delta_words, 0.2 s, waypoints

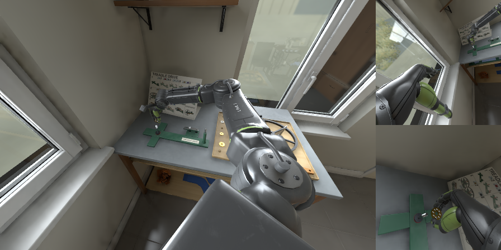R -190 496 601, 2 100 1, -63 0 78, 27, tips 16 26 124, 25 67 125, 6 68 125, -10 43 56, -22 42 51. L -319 118 -161, -10 97 24, 35 26 -90, 96, tips 15 12 123, 21 -106 124, 4 -106 125, -13 -107 122, -28 -104 102. Base. Head -48 42. Camera 617, 0 67 74, 100 0 0

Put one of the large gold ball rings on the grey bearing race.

R left 3 down 5 near 7 tipaway 0 close 15t501510498i499494499m500495499r500499500l500500500 L right 0 tipaway 0 B500500500
